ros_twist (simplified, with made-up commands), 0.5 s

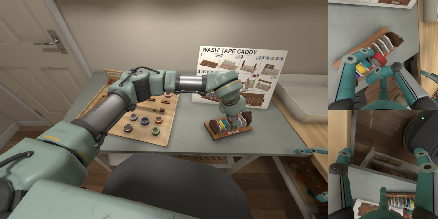R 303 -470 101, 0 0 -100, 0 100 0, 142, tips 0 -82 147, 71 41 147, -71 41 147. L 500 -228 105, 25 -50 -83, 37 -74 56, 44, tips 0 -28 102, 28 -16 148, -26 -14 147. Base. Head 12 50. Camera 101 12 548, 63 13 -76, 20 -98 0

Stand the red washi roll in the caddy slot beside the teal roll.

right_twist: {linear: {x: 0.000, y: 0.000, z: 0.000}, angular: {x: 0.00, y: 0.00, z: 0.00}}
right_gripper: {position: 0.142}
right_thumb: {thumb_x: 0.000, thumb_y: 0.000, thumb_z: 0.000}
right_index: {index_x: 0.000, index_y: 0.000, index_z: 0.000}
right_middle: {middle_x: 0.000, middle_y: 0.000, middle_z: 0.000}
left_twist: {linear: {x: 0.000, y: 0.001, z: -0.020}, angular: {x: -0.02, y: 0.00, z: -0.02}}
left_gripper: {position: 0.029}
left_thumb: {thumb_x: 0.000, thumb_y: 0.000, thumb_z: 0.000}
left_index: {index_x: 0.000, index_y: 0.000, index_z: 0.000}
left_middle: {middle_x: 0.000, middle_y: 0.000, middle_z: 0.000}
cmd_vel: {linear: {x: 0.000, y: 0.000}, angular: {z: 0.000}}
head: {pan: 0.00, tilt: 0.00}
